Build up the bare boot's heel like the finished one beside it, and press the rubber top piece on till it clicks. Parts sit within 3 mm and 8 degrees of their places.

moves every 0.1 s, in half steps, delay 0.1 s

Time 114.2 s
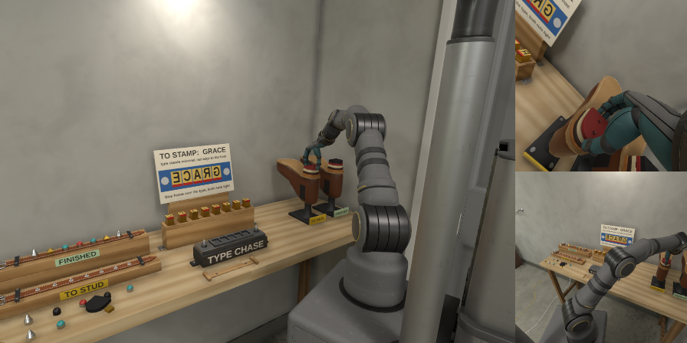C515 R554574552500600500444499583049t513509605i518570606m503571606e568526453

hold
Rt500498500i500502500m500501500
R498492500t500495500i500505500m500504500
R498482500t500495500m500504500
R498468500
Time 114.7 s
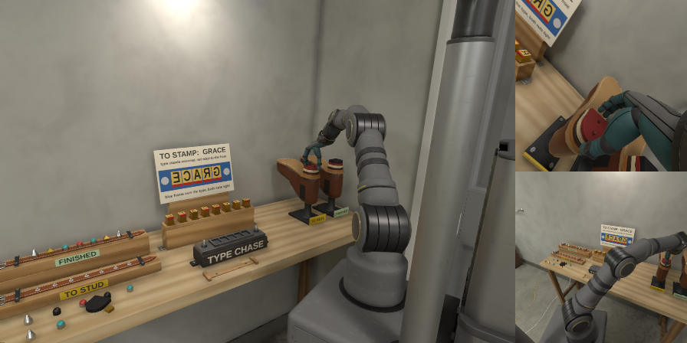C515 R554573552500600500444499583063t513501605i518577606m503577606e568526453

R500458500
R500458500
R500464500
R500476500
hold
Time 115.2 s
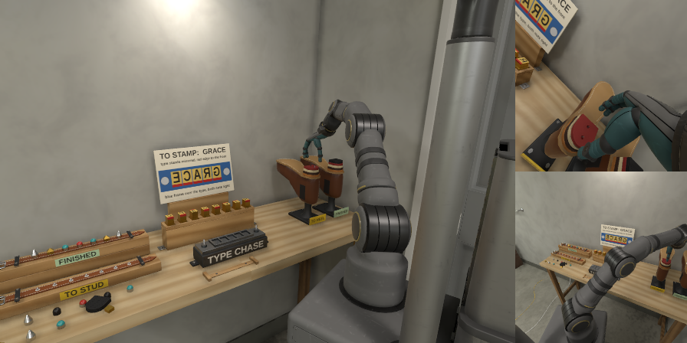C515 R554565552500600500444499583067t513499605i518579606m503579606e568527453

hold
hold
B500501500
B501508500
B502520500
B503533500
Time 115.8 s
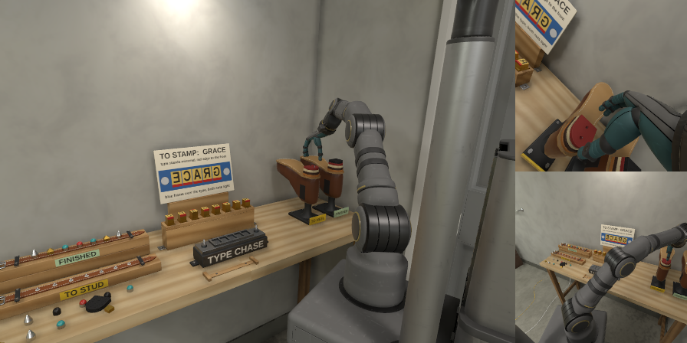C515 R554565551499600500444499583067t513499605i518579606m503579606e567527453

B503544500
B504552500
B504559500
B505563500
B505565500
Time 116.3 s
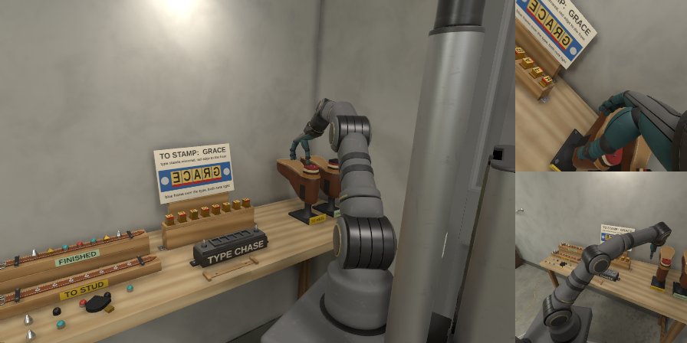C515 R537565533500600500444499583067t513499605i518579606m503579606e551527435

B505564500
B505560500
B504554500
B503546500
B503535500
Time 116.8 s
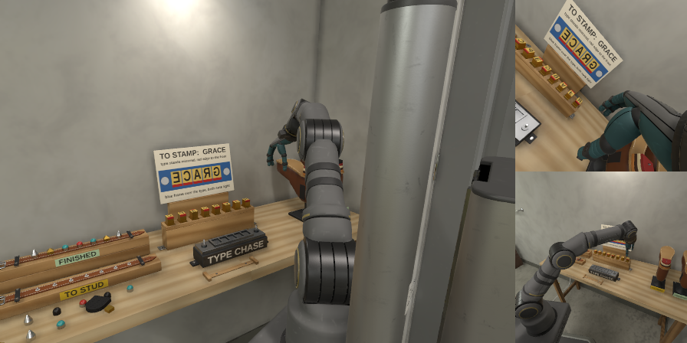C515 R513564506500600501444499583067t513499605i518579606m503579606e525527407

R502500502 B502523500
B501511500
hold
hold
hold
